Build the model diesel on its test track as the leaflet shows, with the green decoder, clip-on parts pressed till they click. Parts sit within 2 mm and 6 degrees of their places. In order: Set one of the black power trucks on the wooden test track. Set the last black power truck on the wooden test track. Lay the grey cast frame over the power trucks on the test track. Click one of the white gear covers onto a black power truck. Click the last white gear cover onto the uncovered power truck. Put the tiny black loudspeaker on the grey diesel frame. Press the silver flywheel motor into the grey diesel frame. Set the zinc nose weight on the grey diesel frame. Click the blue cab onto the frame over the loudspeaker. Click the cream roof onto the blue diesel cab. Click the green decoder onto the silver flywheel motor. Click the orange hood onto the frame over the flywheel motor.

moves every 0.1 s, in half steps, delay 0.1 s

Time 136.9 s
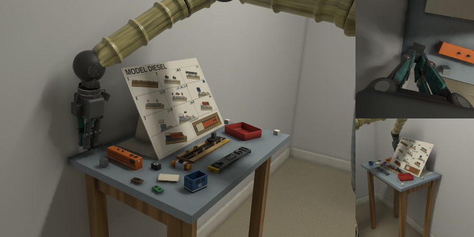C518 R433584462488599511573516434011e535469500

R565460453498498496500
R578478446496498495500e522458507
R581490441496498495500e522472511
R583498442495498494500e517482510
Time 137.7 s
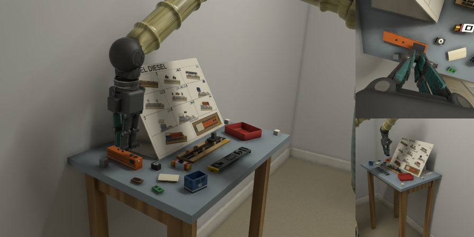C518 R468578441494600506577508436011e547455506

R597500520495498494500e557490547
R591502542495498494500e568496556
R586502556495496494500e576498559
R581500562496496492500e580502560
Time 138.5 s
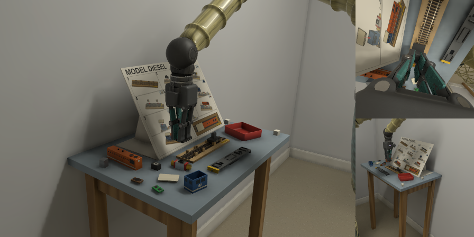C518 R505580463501600499579499439011e579455529

R537528530e532516521
R520530517
R507526508
R502518501
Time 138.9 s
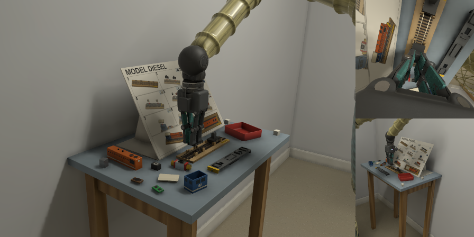C518 R510586468501600499579498439011e583458532

R501512498
R500508500
R500502500
hold
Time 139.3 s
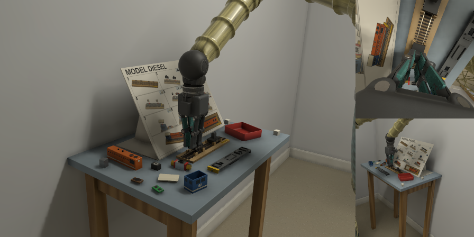C518 R510588468501600499579498439011e582458532

hold
R501506498500498500500
R501510498
R500512497
R500512497
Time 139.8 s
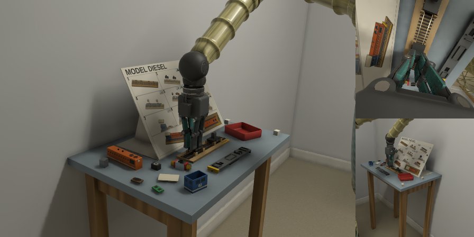C518 R510589468501600499580498439011e582459532

hold
hold
R500502500500500500513
R500498500
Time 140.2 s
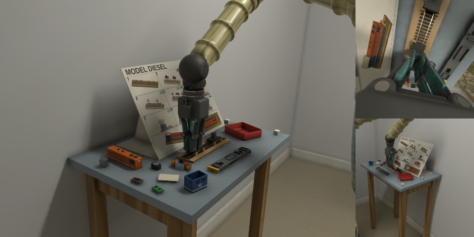C518 R510591467501600499579499439012e580459532

R501484498500498500500e511500506
R505470496500490500500
R514462495500474500500
R519462494500456500500
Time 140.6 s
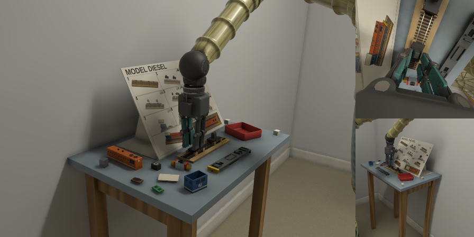C518 R511587467501600500581499442024e583458532

R520472493498444499500e528492509
R519482494498440499500e524500511
R518490496499440502500e520500507
R516492495499440502500e515500506
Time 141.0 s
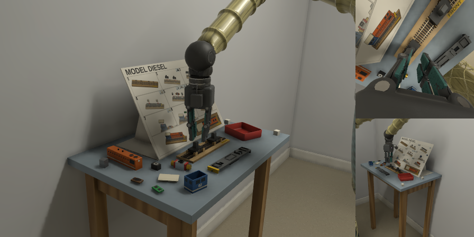C518 R516581466501600500599499483024e589456534

R518492493500440500500e514502505
R518494493498440499527e512502504
R516496495498440499500e511504506
R515496496500440500500e511502506
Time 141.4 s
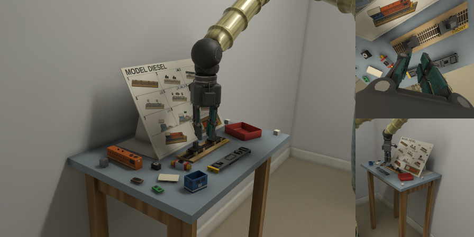C518 R519579465501600500597499524024e592456535

R516498495500440500500e509504504
R518498493500440500500
R516498495500440500500
R516500495498440499500e511504506
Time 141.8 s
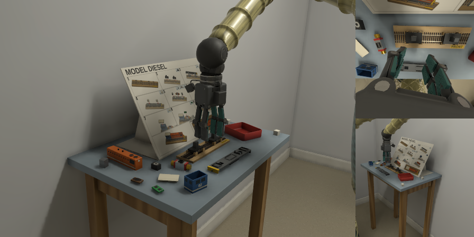C518 R523579464501600500576499565051e594456536

R518500493498440499500e512508507
R516500495499440502500e512504504
R516500495499440502500e510500503
R516500495500440500500e508502503
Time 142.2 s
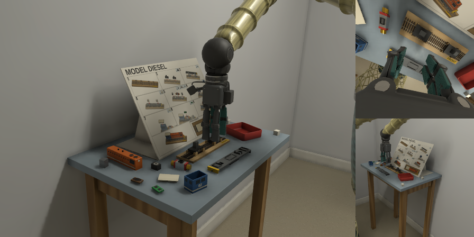C518 R527579463501600500539500592051e596457537

R516502495500440500500e508502503
R516502495498440499500e508502503
R516502495498440499500e508502503
R516504495500440500500e506502502
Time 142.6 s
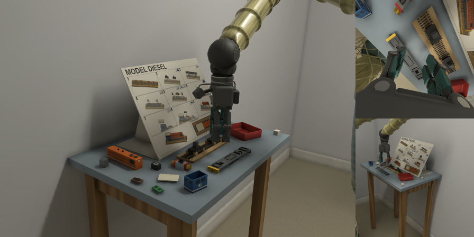C518 R531579462501600500487500599051e599458538

R519506494500440500500e506502502
R519506494500440500500e506502502
R522510494500440500500e505504504
R523518492500444500500e500506503
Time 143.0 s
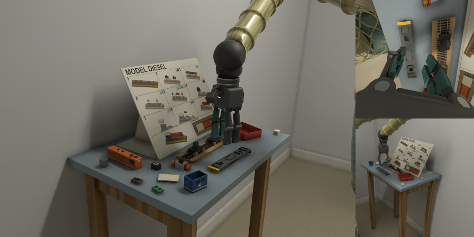C518 R534581461500600500449500586051e600458538

R520526493500460500500e495512504
R516532495500476500500
R510530497500488500500
R503520500
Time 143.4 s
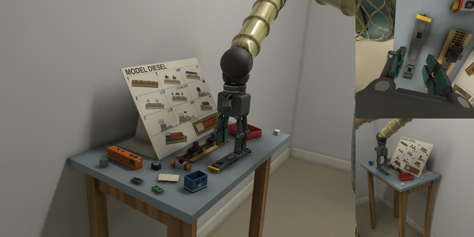C518 R539586460500600501424500566051e599460539

R500510500
hold
hold
hold
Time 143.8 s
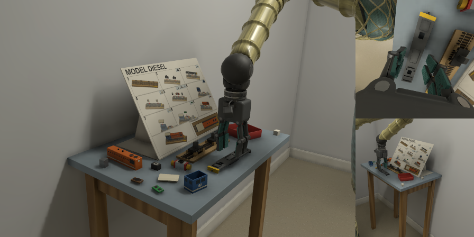C518 R539589460500600501423500564051e597462539

R500514497
R498530496
R500532497e482522501
R501524498e490520503
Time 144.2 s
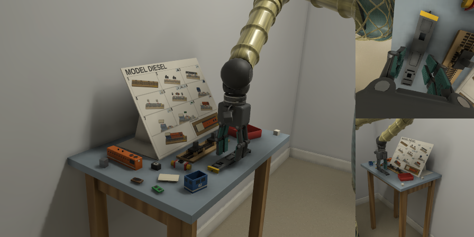C518 R539593460500600501424500564051e595463539

R500512500
hold
hold
R500500497500500500475
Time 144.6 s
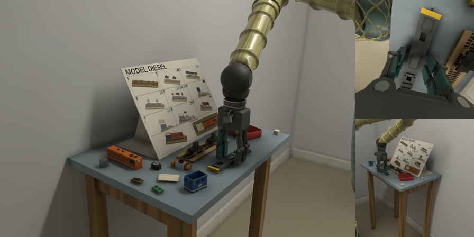C518 R539596460500600501424500564051e593466539

hold
R500498500
hold
hold
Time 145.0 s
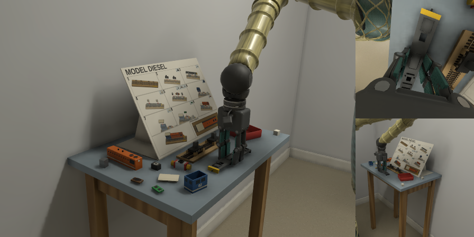C518 R539596460500600500424500564034e593466539

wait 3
R500484500500502500500
R499468502500508500500
R495452504500522500500e530478503
R492442507500538500500e538478503
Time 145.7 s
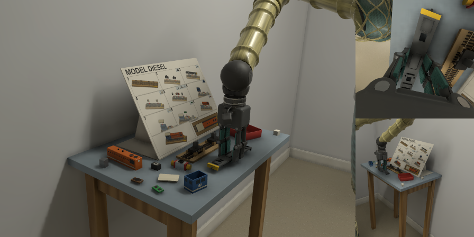C518 R539591460500600500427500568034e597463539

R492450511500552500500e536482505
R489462512500558500500e526488502
R489474512501562498500e518494503
R490482510501562498500e513498502
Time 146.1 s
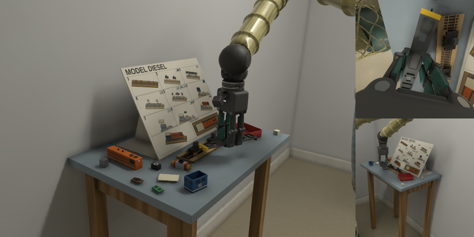C518 R537581462500600500460500592034e603460540

R489484512500562500500
R489486512502562501500
R489488512502562501500e509498502
R489490512500560500500e510502503
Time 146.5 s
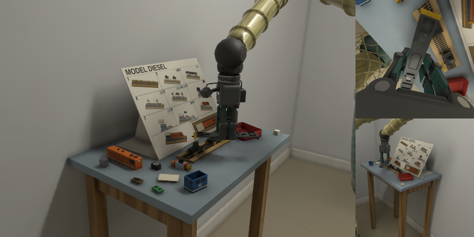C518 R535579465500600500501500600034e605459540

R490492513500560500500e509500502
R489494514500562500500e506504502
R488496513500562500500e506500502
R489496512502562501500e503500500
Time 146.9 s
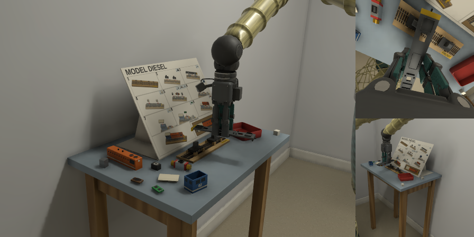C518 R532577468500600499552500585034e607460541

R489496512502562501500e503500500
R488498513500562500500e502500501
R488500513500562500500e502502501
R489500512500562500500e502502501
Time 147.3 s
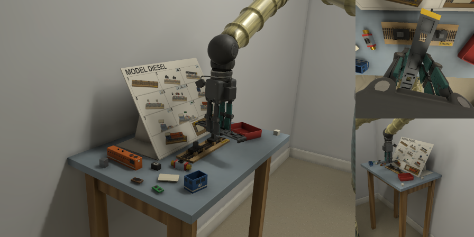C518 R530577471500600500583500556034e608460541

R489498512500562500500
R488498513500562500500
R488500513500562500500e500502500
R489500512500562500500e502504501
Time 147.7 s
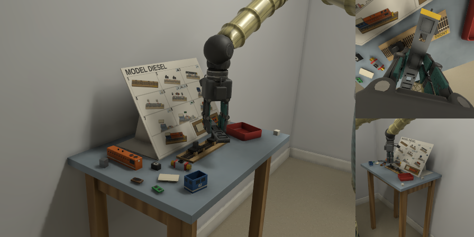C518 R527577474500600499599500512034e608459541

R489502514502562501500e498502499
R487504518503562500500e496502499
R483510520500560500500
R480516520500552500500
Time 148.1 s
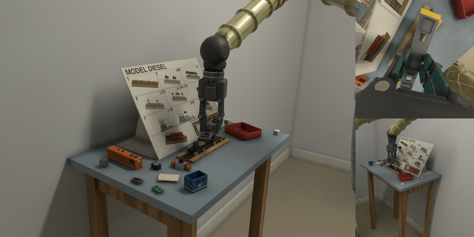C518 R524578478500600500593500464034e608460541

R485520516500534500500
R493522510500516500500
R498520503
R501514498
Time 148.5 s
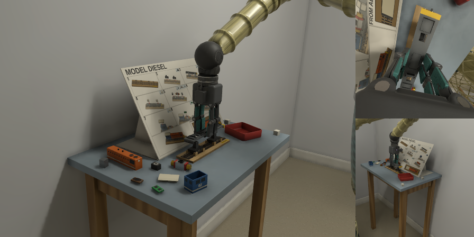C518 R521583481500600499580500440034e605462541

hold
hold
hold
R500504500e500510503
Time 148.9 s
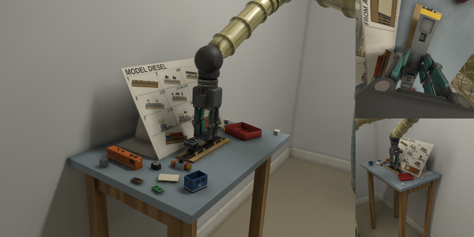C518 R521585481500600499580500440034e604462541

R497512500
R500520500
R501524498
R500524497
